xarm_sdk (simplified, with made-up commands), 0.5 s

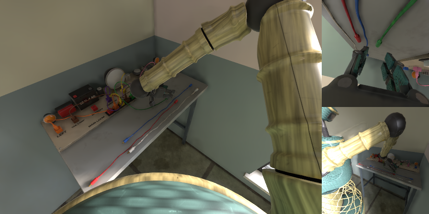R 725 -18 56, 60 -56 -57, 68 73 0, 46. Base. Camera 129 2 566, 68 2 -73, 3 -100 0
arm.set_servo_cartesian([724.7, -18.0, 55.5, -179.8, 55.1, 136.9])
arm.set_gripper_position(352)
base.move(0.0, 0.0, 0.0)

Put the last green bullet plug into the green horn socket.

arm.set_servo_cartesian([722.1, -18.0, 31.6, -179.3, 55.4, 136.9])
arm.set_gripper_position(184)
